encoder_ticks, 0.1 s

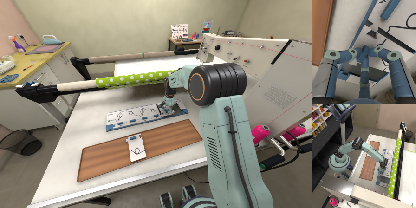R joints 2 31 86 0 52 -4, 543 -23 49, 2 0 -100, 100 2 2, 11, tips 0 -12 143, 11 9 143, -11 9 144. Torso joints 229. Base. Head -14 44. Camera 55 190 630, 70 -17 -70, -24 -97 0
2074,2405,3027,2051,2636,2004,11,0,-12,143,11,9,143,-11,9,144,229,0,0,2048,1889,2550

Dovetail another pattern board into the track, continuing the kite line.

2073,2395,3050,2054,2605,1999,16,0,9,130,-17,-10,119,18,-10,119,229,0,0,2048,1889,2550
